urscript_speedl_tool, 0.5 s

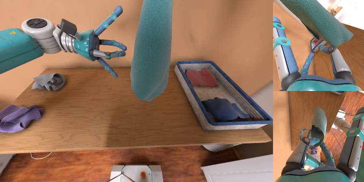R 30 -38 244, 0 100 1, -46 1 -89, 0, tips 0 -5 121, 98 0 106, 0 9 122, -97 0 107. L -45 142 288, 98 19 -4, -4 -1 -100, 20, tips 0 8 123, 98 0 107, 0 -25 123, -99 0 106. Base. Head 0 48. Camera 355, 0 74 67, 100 0 0

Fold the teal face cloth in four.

speedl(in_tool([0.000, 0.000, 0.000, 0.01, -0.01, -0.39]), a=5) # right
rq_move(255) # right
set_thumb([0.000, 0.000, 0.000]) # right
set_index([0.000, 0.000, 0.000]) # right
set_middle([0.000, 0.000, 0.000]) # right
set_ring([0.000, 0.000, 0.000]) # right
speedl(in_tool([0.003, 0.007, 0.021, 0.05, 0.06, -0.01]), a=5) # left
rq_move(214) # left
set_thumb([0.000, 0.000, 0.000]) # left
set_index([0.000, 0.000, 0.000]) # left
set_middle([0.000, 0.000, 0.000]) # left
set_ring([0.000, 0.000, 0.000]) # left
set_base([0.000, 0.000, 0.000])
set_head([0.00, 0.00])
